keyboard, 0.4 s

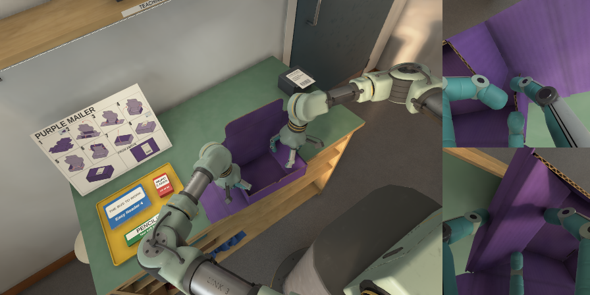R 144 783 488, -14 99 -7, -88 -16 -46, 74, tips 0 -45 147, 39 23 146, -39 23 146. L -57 803 384, 15 98 10, -83 18 -54, 10, tips 0 -1 147, 17 -10 109, -16 -10 108. Base. Camera 1670, -11 82 57, 99 13 0

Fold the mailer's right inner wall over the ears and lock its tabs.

L> thumb 0 1 0 index -1 0 0
